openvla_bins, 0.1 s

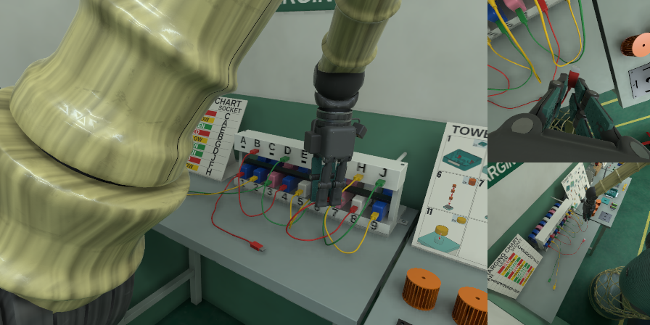R 164 65 667, -1 94 34, 22 33 -92, 15. Base. Camera 435, 2 -94 -34

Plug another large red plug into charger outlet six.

126 117 144 129 102 120 18 128 128 128
